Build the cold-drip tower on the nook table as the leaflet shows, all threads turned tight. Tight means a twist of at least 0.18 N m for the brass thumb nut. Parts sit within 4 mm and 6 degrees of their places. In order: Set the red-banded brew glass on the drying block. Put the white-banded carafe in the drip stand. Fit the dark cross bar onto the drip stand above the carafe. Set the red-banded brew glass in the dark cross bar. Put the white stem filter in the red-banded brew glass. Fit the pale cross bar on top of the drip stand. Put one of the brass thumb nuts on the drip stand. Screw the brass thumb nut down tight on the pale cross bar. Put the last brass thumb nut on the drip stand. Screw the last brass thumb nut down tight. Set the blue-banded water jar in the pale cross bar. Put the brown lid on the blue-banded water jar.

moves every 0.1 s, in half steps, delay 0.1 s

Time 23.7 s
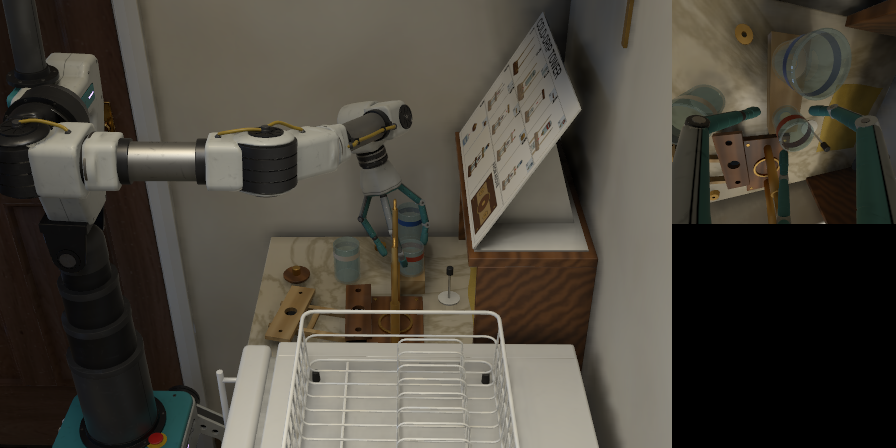C533 R528758628527595483582468452085t500453700i543525700m457525700e467666564

R463420516512520491500
R453428514527540483500
R445444509539560478500
R442464505551574475500
R440476503557582475500
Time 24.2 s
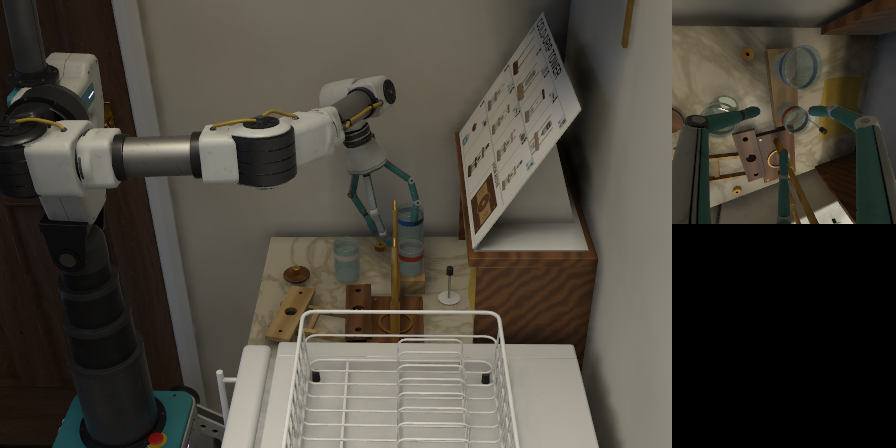C533 R521745630532594489569469435085t500452700i542525700m457525700e467658557

R440484503563584477500
R440490503567586481500
R440494503571584483500
R440498501573584488500
R440502499576582492500
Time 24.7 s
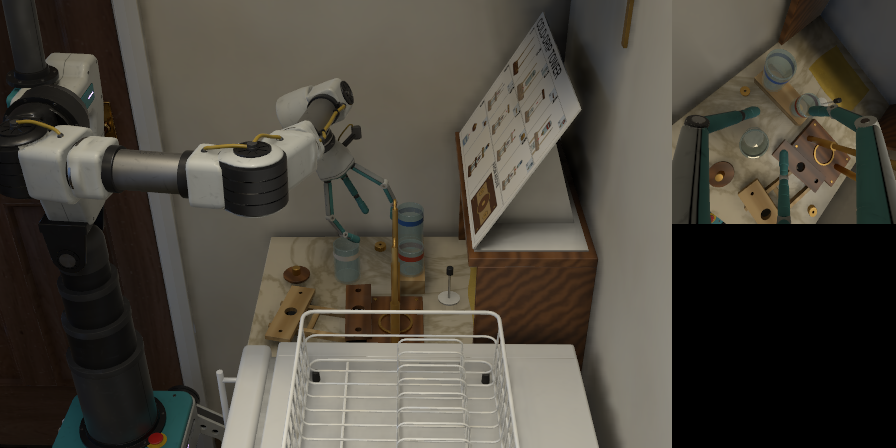C533 R510741632545589507517499401085t500452700i542525700m457525700e464662540

R442506497578580494500
R442512495580576498500
R442520493580572500500
R442528491582568504500
R444532489578564506500
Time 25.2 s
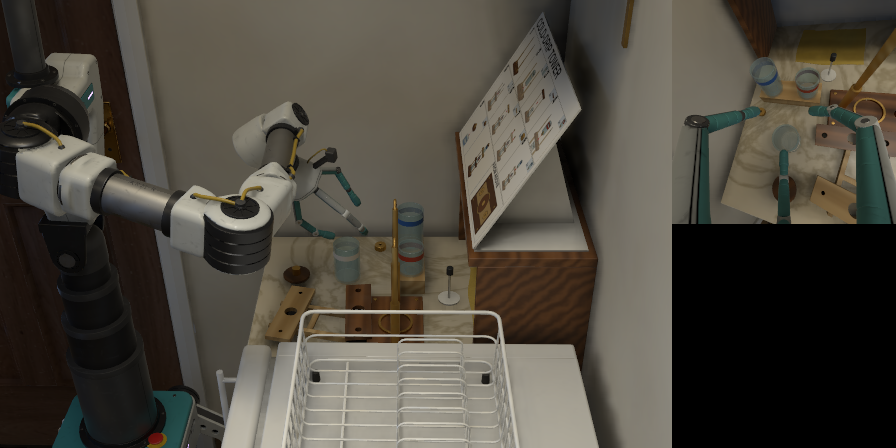C533 R500742632557578525466550420085t500452700i542525700m457525700e458677525

R452530490568552505500
R464524492552538505500
R478516495532522504500
hold
R496502502506504500500
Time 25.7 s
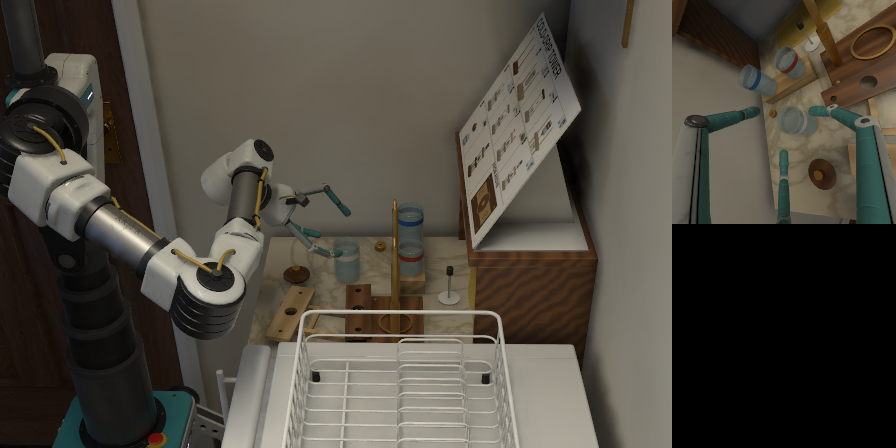C533 R492748630565567536443574464085t500452700i542525700m457525700e446697515

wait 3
R498498502
hold
hold
R510510508
R523522515
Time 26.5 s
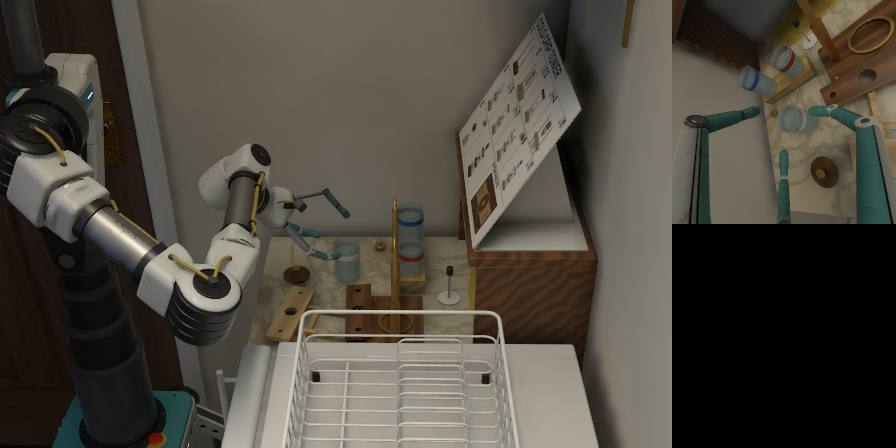C533 R491748630565566537443575467085t500452700i542525700m457525700e444698514

R535534522
R539538522e507510518
R537536522
R531530518
R519520513
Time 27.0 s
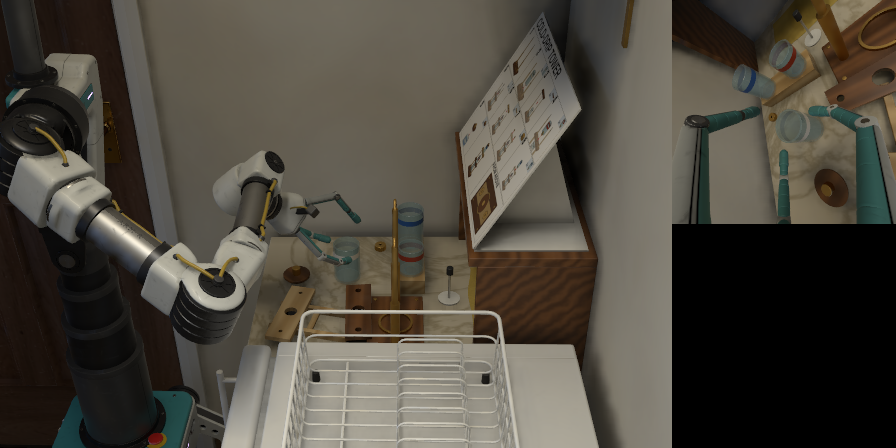C533 R498754634565566537442575467085t500452700i542525700m457525700e446700518

hold
hold
hold
hold
Ri490494500m511494500
hold
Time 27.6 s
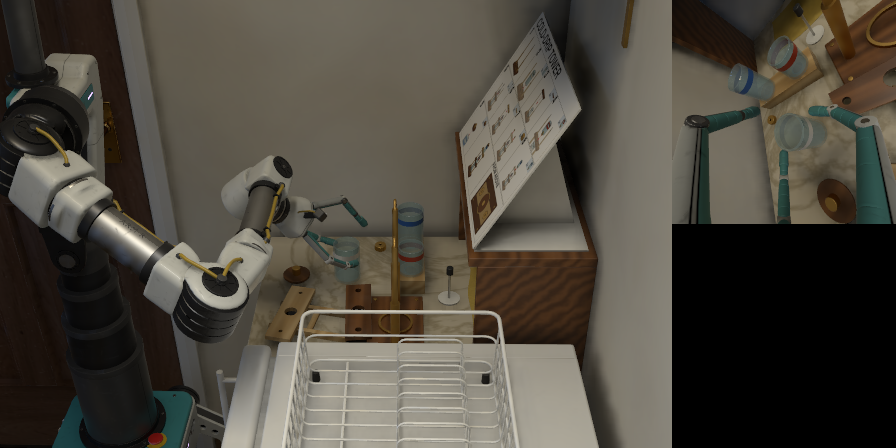C533 R500757635565566537443575467085t500452700i542525700m457525700e446701519

Ri491494500m510495500
hold
Ri497498500m504498499
Ri494498500m505497499
Ri492498499m507496498
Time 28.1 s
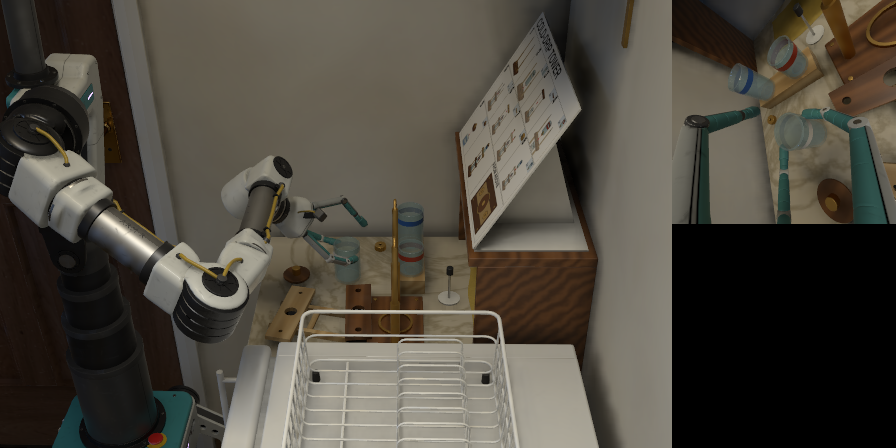C533 R500757635565566537443575467070t500452700i533518700m467519700e446701519

Ri490497498m507496498
Ri490498498m508497498
Ri490498498m509499499
hold
hold
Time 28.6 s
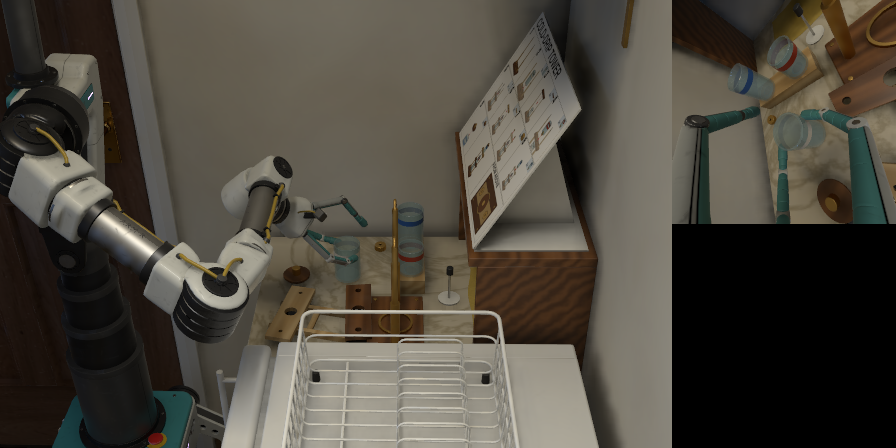C533 R500757635565566537443575467068t500452700i532518700m468517699e446701519

R498474500500502500500
R498452494498504502500
R499434472498512502500
R501432446498522504500e503462476
R500438422498530504500
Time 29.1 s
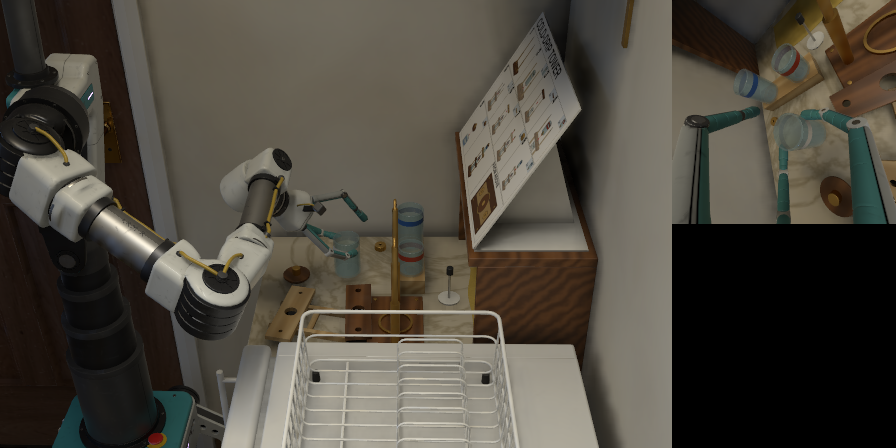C533 R500752634566567535441575468068t500452700i531518700m467518700e447699519

R499446406498536504500
R501454400498540504500
R503460396498542502500
R511466398498542500500e484480465
R523474397498542498500
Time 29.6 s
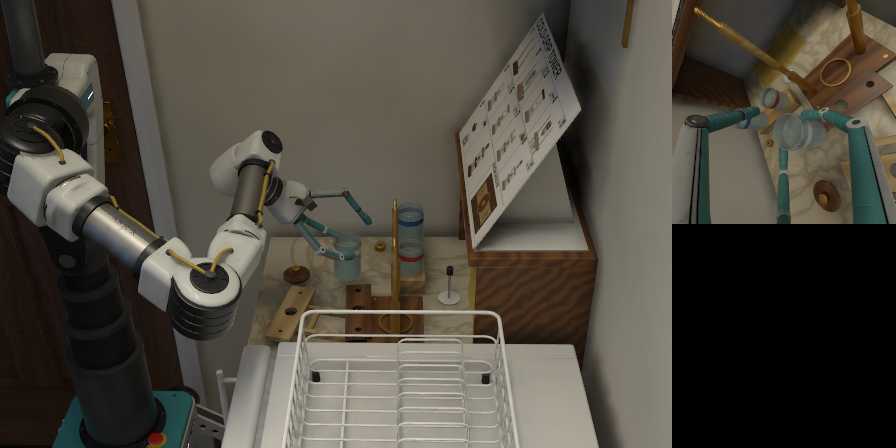C533 R501741614570569518433573483068t500452700i531518700m467518700e445694512

R543488402498540496500
R563504409500536496500
R582522426500528496500
R591534442500522496500
R580536464498514496500
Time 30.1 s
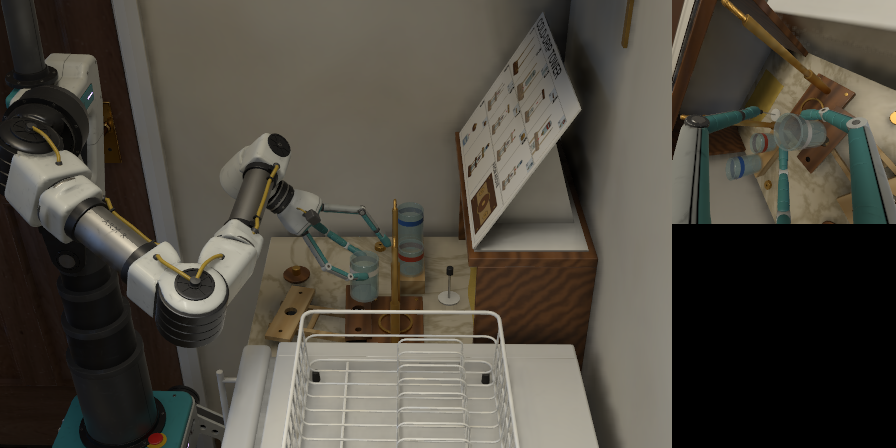C533 R511740593574567499433574500068t500452700i531518700m467518700e441692506

R561530479
R536516492e502500502
R516506497
hold
hold
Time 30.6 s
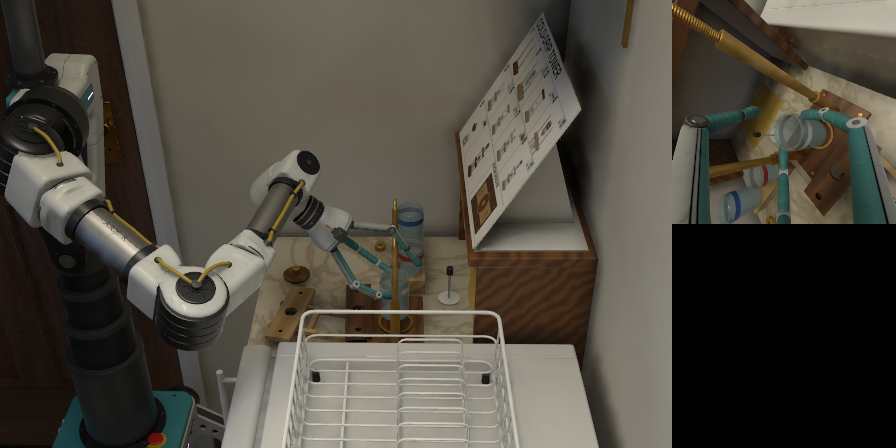C533 R523746588575566494434575504068t500452700i531518700m467518700e442694507

hold
hold
hold
R498512502502500500500
R498524504
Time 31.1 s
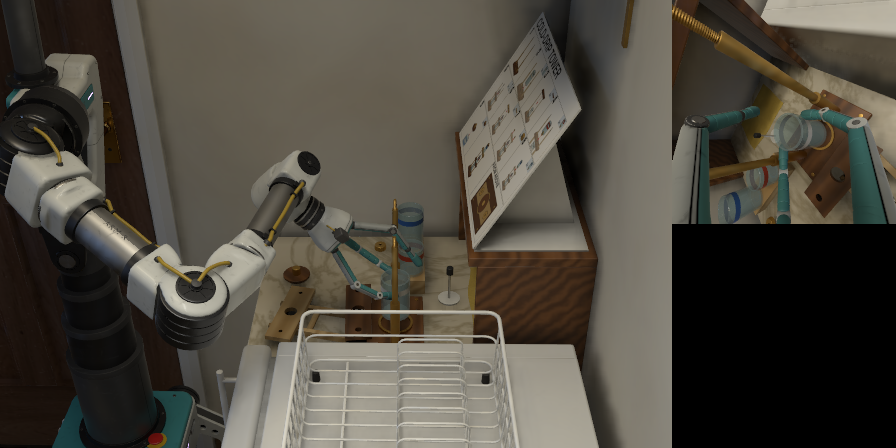C533 R523746588575566494434575504068t500452700i531518700m467518700e442693507

R498532502
R498528502
R498524502
R498520502
hold
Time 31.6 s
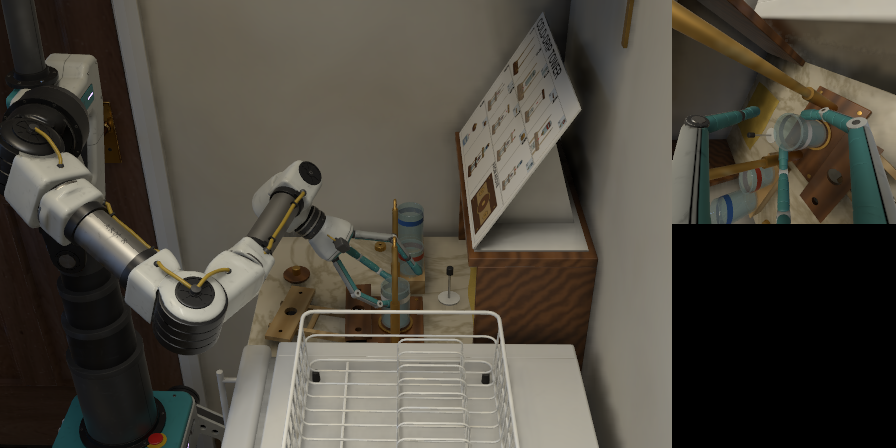C533 R523751588575566495434575505068t500452700i531518700m467518700e440696507

hold
hold
hold
hold
hold
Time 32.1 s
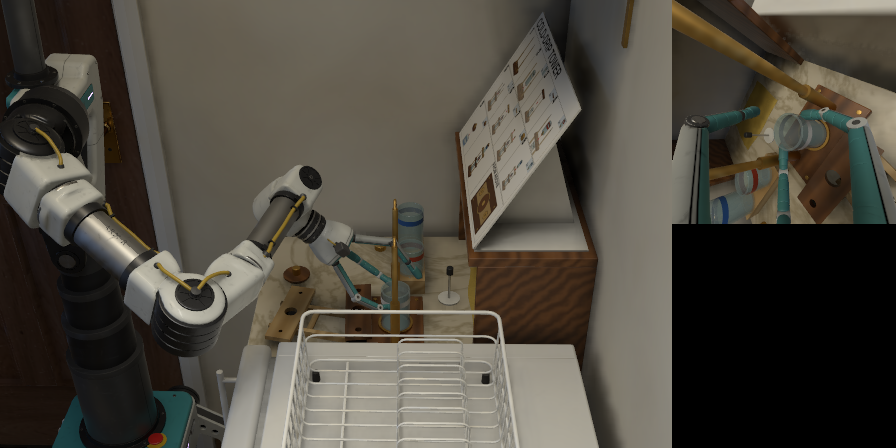C533 R523753588575566495434575505068t500452700i531518700m467518700e440697507

hold
Ri511506500m489506500
Ri512507501m488507501
Ri513507501m487507501
Ri507504500m494504500
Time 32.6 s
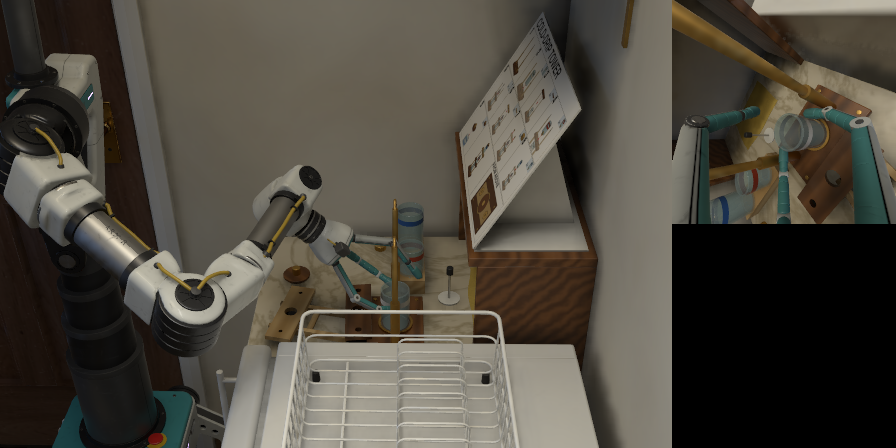C533 R523753588575566495434575505080t500452700i539522700m460522700e440697507

Ri501501499m500501499
Ri498499499m503499499
hold
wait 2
R482484503t500496500i502501500m498501500
R464470506500500502500t500491500i507504500m493504500
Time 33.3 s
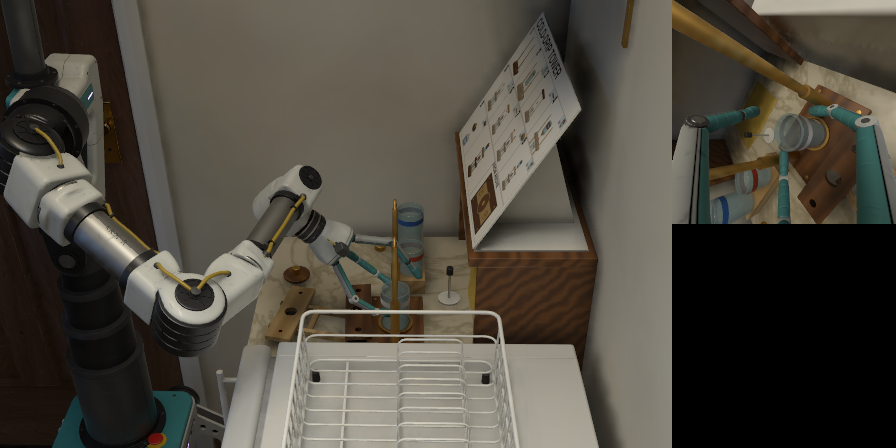C533 R523753588575566495434575505085t500452700i543525699m457525699e440697507

R439460515t500486500i511507500m489507500
R423466526500498506500t500484500i514508500m486508500e502490496
R424498540500496508500t500483500i515509500m485509500e505504510
R435530551499494512500t500484500i515509500m485509500
R454548548499494512500t500484500i514508500m486508500
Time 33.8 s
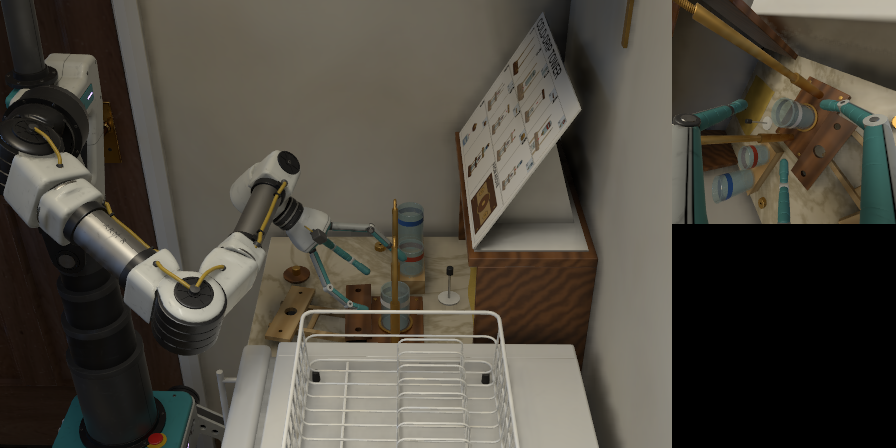C533 R511749592573569496431573504130t500428700i562536700m438536700e440696507

R470544539t500490500
R481528525
R489514513500498502500
hold
hold
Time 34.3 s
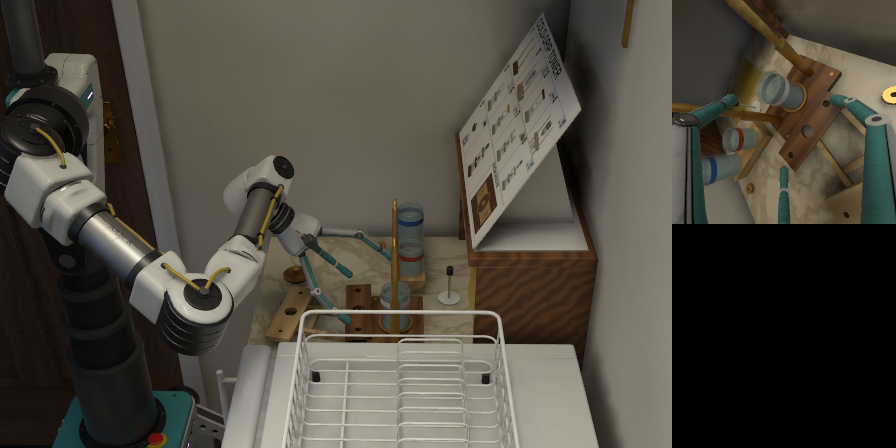C533 R506756598569572497428569502155t500415700i573542700m427542700e441700512

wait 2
Rt500502500i506504499m494504499
Ri510506497m490506497
Rt500501500i509505497m491505497
Ri508504498m492504498
Ri505503499m495503499
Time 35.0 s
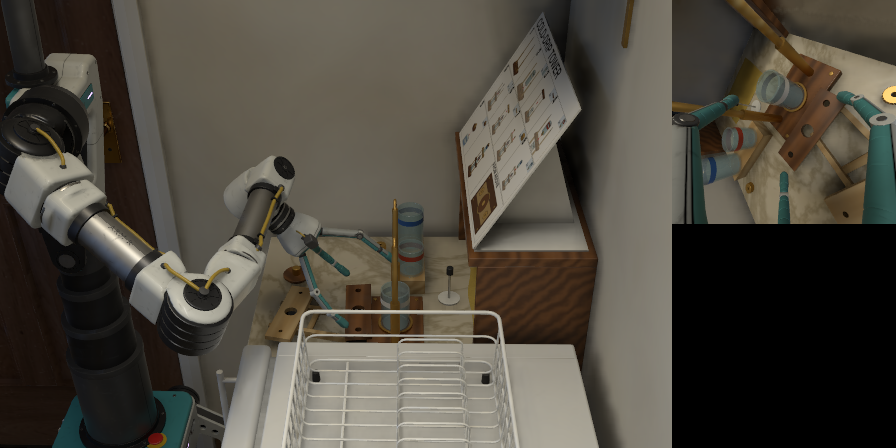C533 R506756598569572498428569502169t500417700i582547697m418547697e441700511

Ri504503499m496503499
Ri505503499m495503499
hold
Ri505502499m495502499
Ri505503498m495503498
Ri505503498m495503498
Ri505503498m495503498
hold
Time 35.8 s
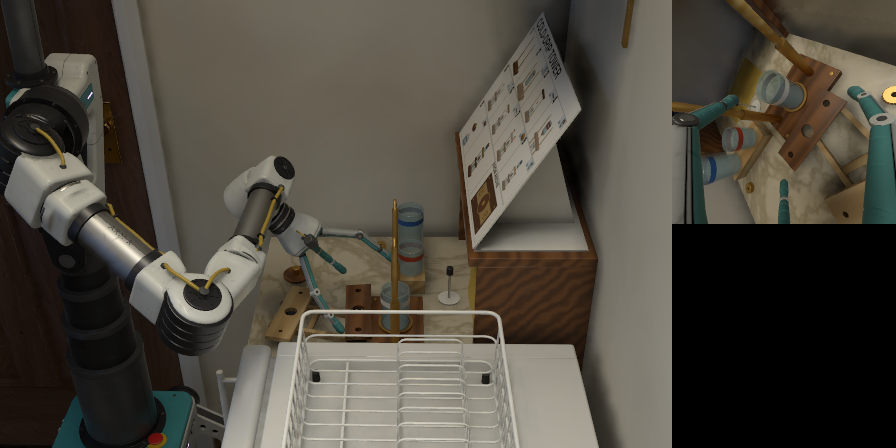C533 R506756598569572498428569502175t500417700i595555694m405555694e441700511

hold
R508508500
R520520501
R530532499
R536536500
R532532500
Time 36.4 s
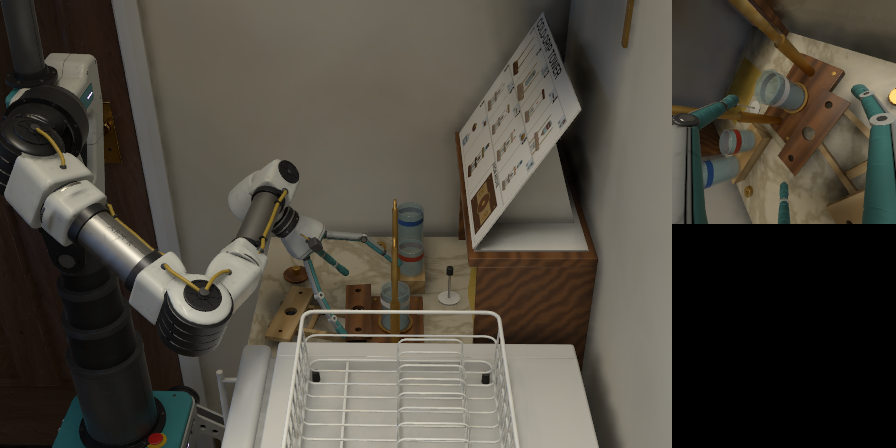C533 R508759598569572498428569502175t500417700i598557693m402557693e441701512

R526526499
R516516499
hold
hold
hold
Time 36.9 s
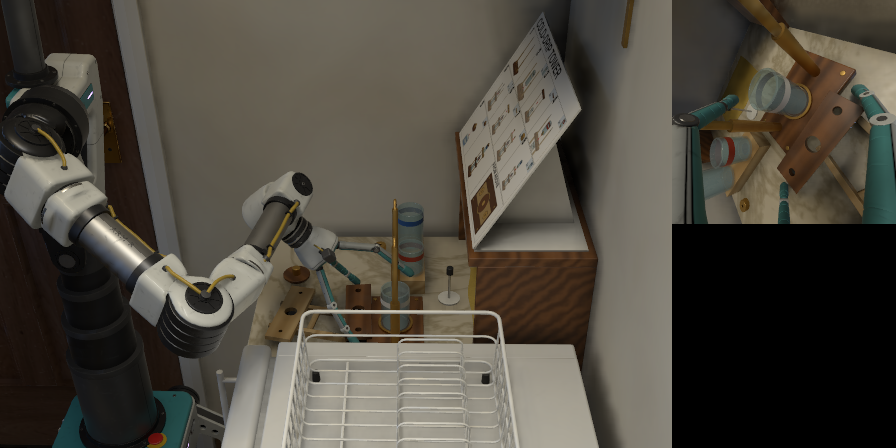C533 R513764597569572498428569502175t500417700i598557693m402557693e441703513

Ri493496503m507496503
Ri491495505m509495505
Ri492495504m509495504
Ri493496503m507496503
Ri496498501
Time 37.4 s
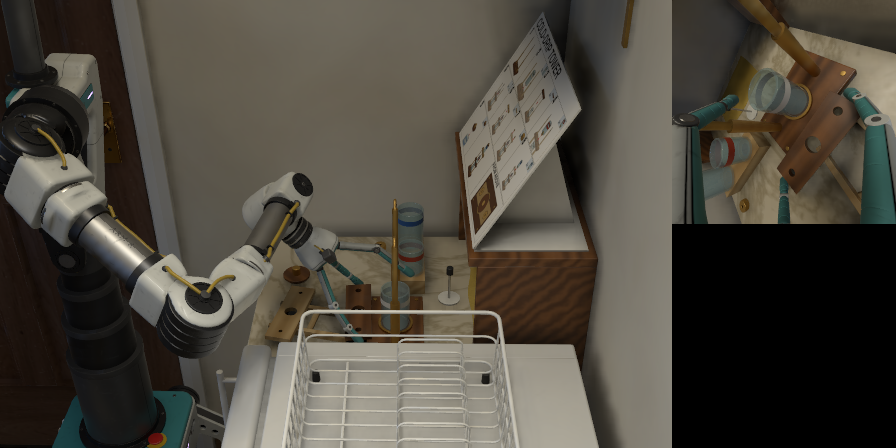C533 R513764597569572498428569502175t500417700i589551697m411551697e441703513

Ri496498501m505497501
Ri495498501
Rm504499501
hold
hold
Ri491497503m510497503
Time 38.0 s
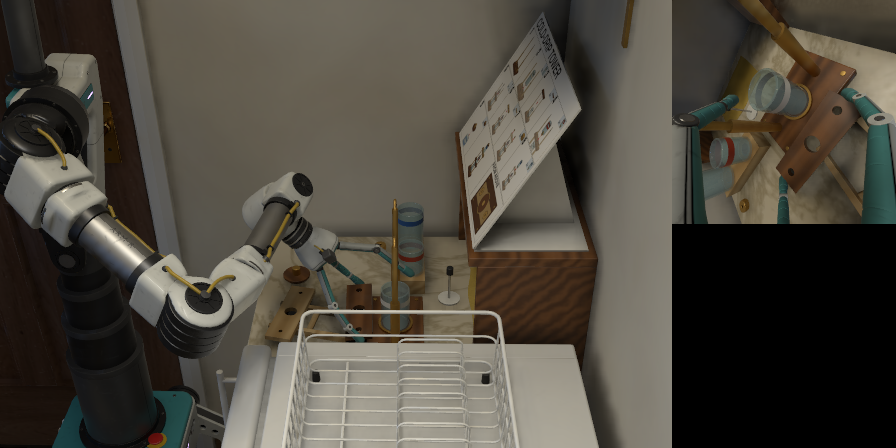C533 R513764597569572498428569502175t500417700i587549697m412549697e441703513

hold
hold
Ri490498503m508498503
hold
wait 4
R498474502
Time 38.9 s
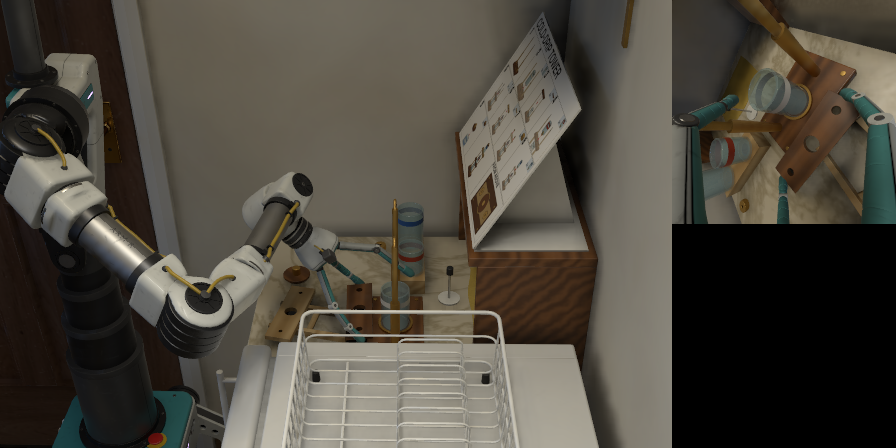C533 R513764597569572498428569502175t500417700i587548697m412549697e441703513

R500448500
R502412496e515456485
R502388490500502500500e517444481
R503370484e517436479
R503358482500504500500e517432481
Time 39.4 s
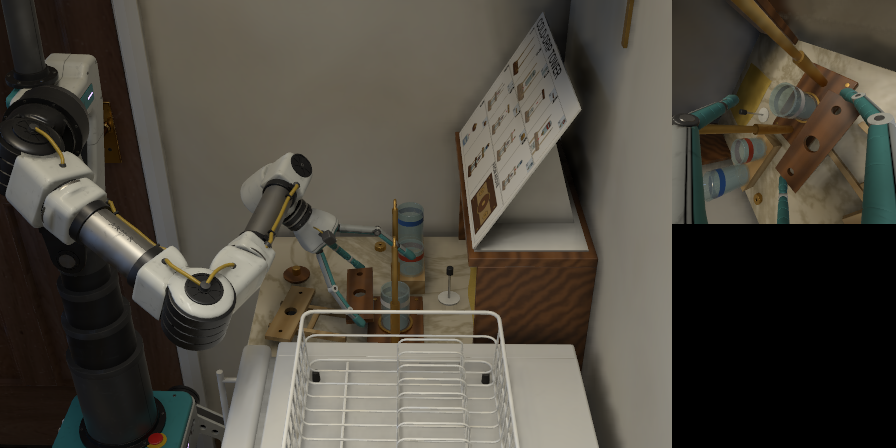C533 R514751596569572498428569502175t500417700i587548697m412549697e443698511

R505354482e517430483
R505350480500504500500e515428485
R505350480e513428485
R505350480e513428489
R503358482500502500500e512428495
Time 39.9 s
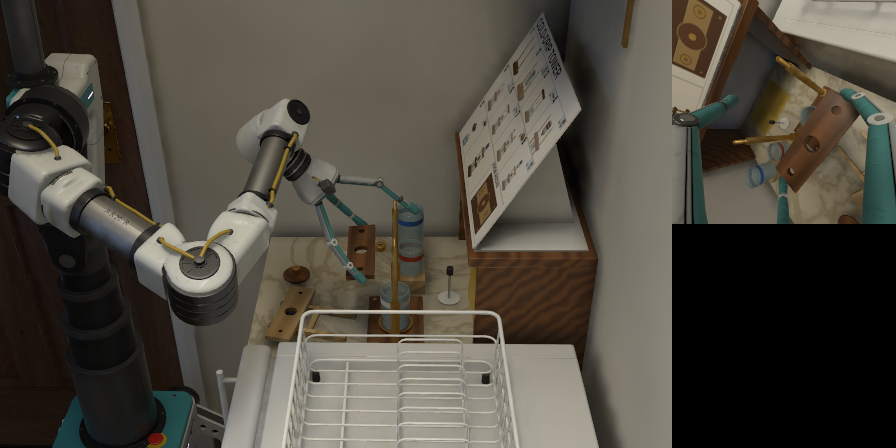C533 R515722592569572496428569504175t500417700i587548697m412549697e446684509

R505368484500504500500
R503392488
R500418492
R500450496
hold
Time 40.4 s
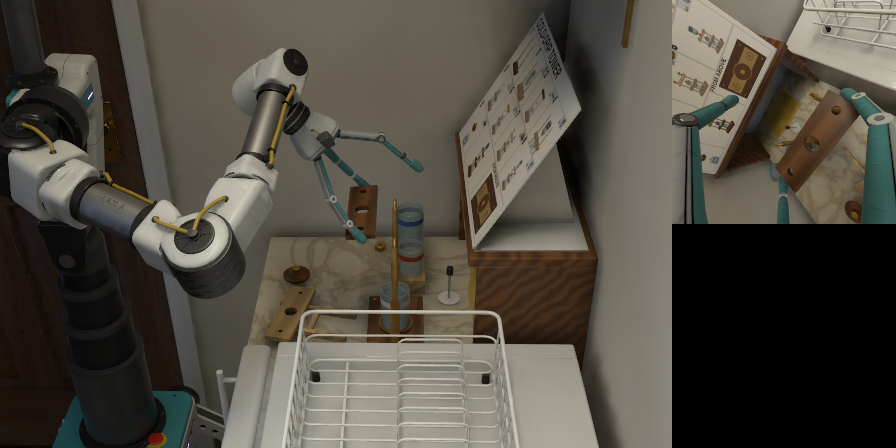C533 R516699588569572495428569505175t500417700i587548697m412549697e449671508

hold
hold
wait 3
R518500501500500502500
R538502500500500506500
R560504497500500508500
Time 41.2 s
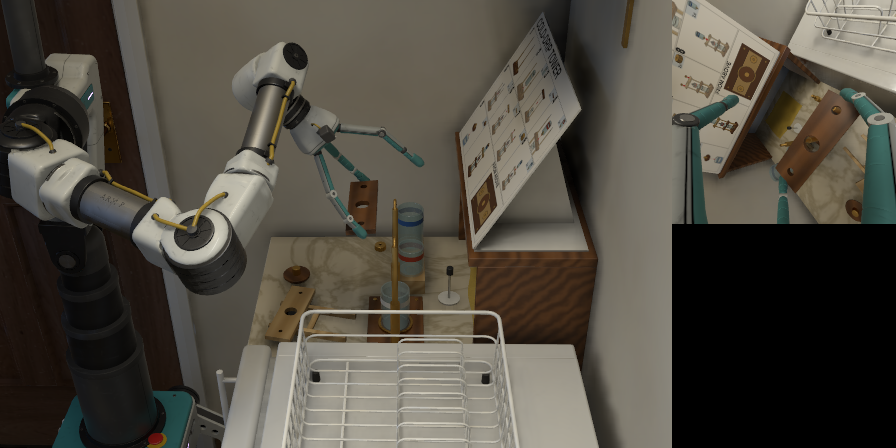C533 R517697588569572495428569505175t500417700i587548697m412549697e449670508

R568506497500500510500
R564510497500500508500
R554516499500500508500
R534522500
R518526501
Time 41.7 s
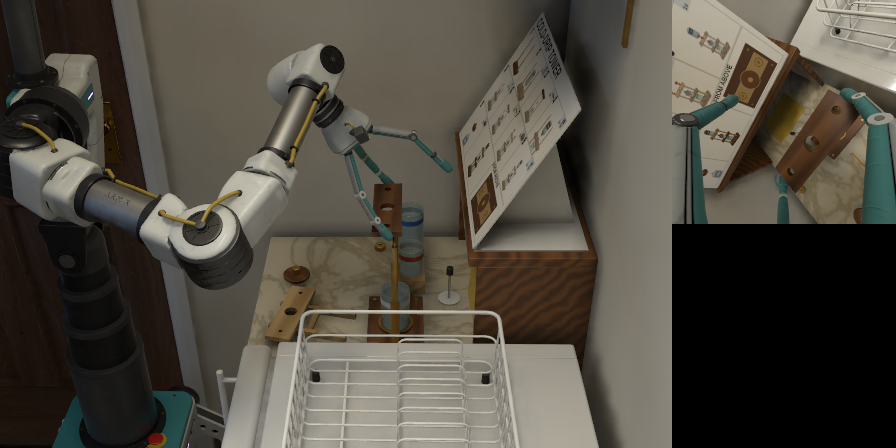C533 R529700587564576495424565505175t500417700i587548697m412549697e452670512

R504528502
R498528502
R498530502
R498528502
R498520502
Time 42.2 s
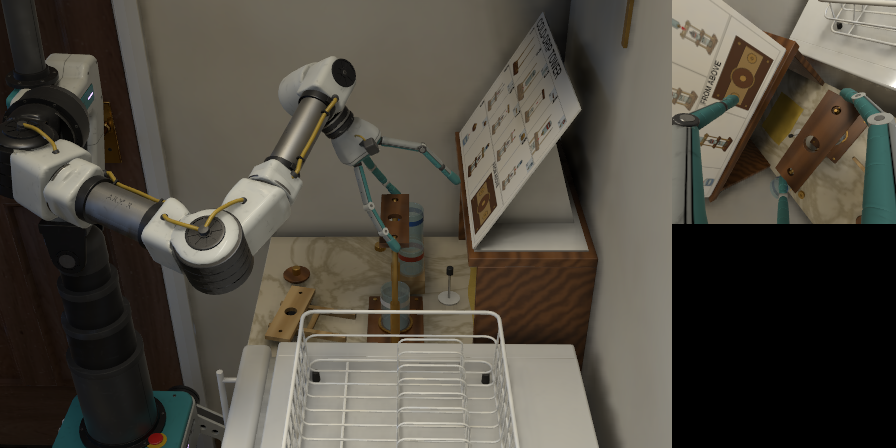C533 R531706587564577495423564505175t500417700i587548697m412549697e451673512

hold
hold
hold
hold
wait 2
R498518504
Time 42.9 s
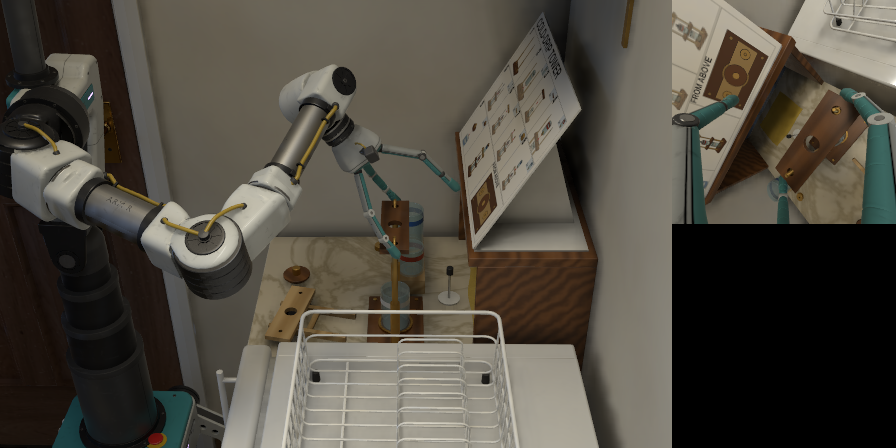C533 R531709587564577495423564505175t500417700i587548697m412549697e451674512

R498542504
R498566502
R498576502
R498582502
R498586502
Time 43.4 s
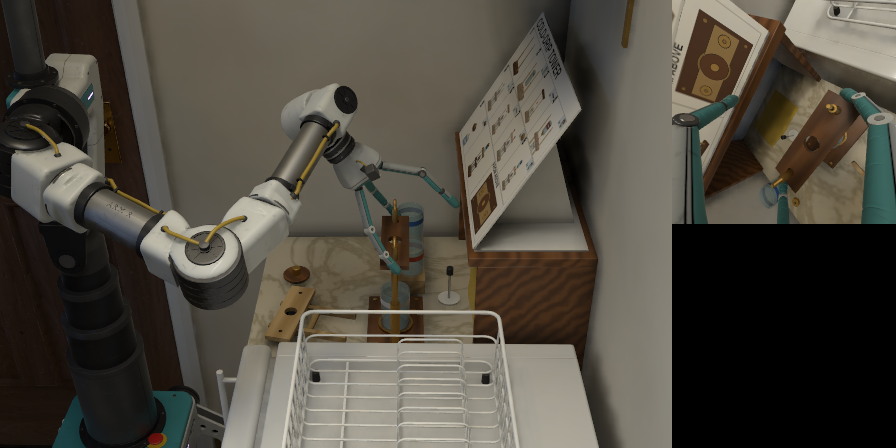C533 R532719587563577495423564505175t500417700i587548697m412549697e450679511

R498586502
R498584502
R498576502
R498560504
R498538504
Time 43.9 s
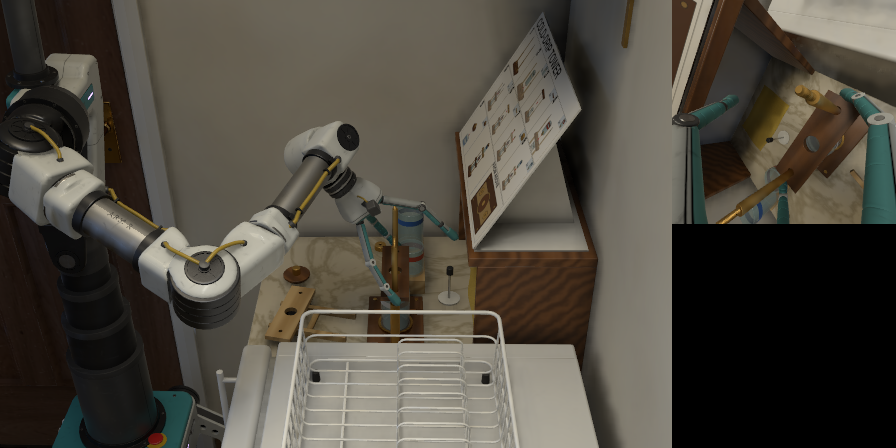C533 R532736587564577495423564505175t500417700i586548697m412549697e447687511

hold
R498504502
hold
hold
Ri508504497m492504497
Ri512507494m488507494
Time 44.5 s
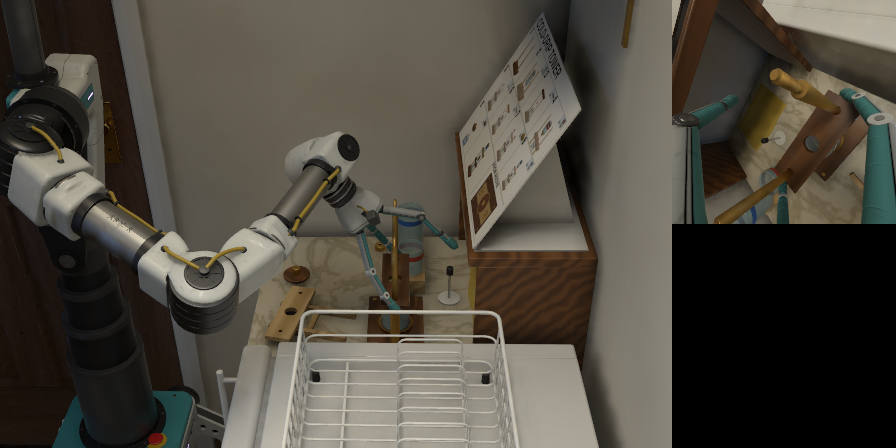C533 R531740587564577495423564505175t500417700i587548697m412548697e446690511

Ri512507494m488507494
Ri512507493m489508493
Ri509506495m491507494
hold
Ri504503498m496503498
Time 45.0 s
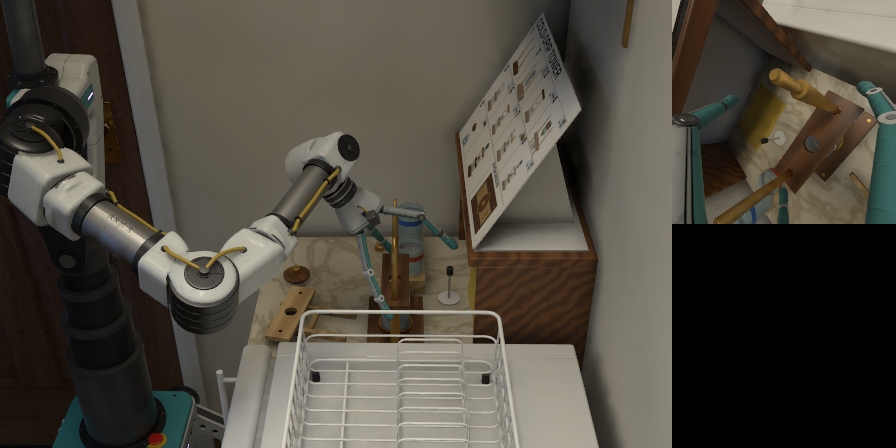C533 R531740587564577495423564505175t500417700i605559688m394560687e446690511

Ri503503498m498502499
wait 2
R490476504t500505500i471483514m530483514
R482454507t500510500i466480514m535480514
R467432526500500498500t500511500i471484510e514468505
R453424552500500496500t500511499i495498502m505498502
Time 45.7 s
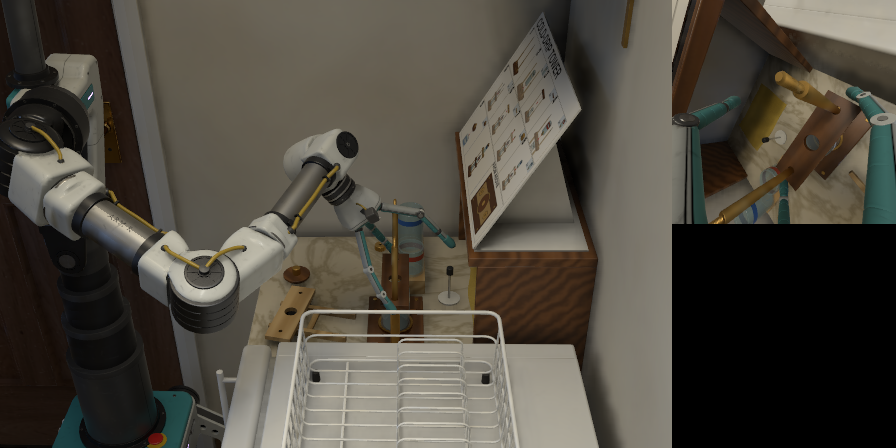C533 R531737587564577495423564505171t500423700i586549697m414549697e446689511

R442424577498502494500t500511500
R435426597498502492500t500512500m495503500
R433430607498504492500t500513500e554462579
R430432611498504492500t500512500e558430583
R430432611498504490500t500501500i497499501m502499501e560396589
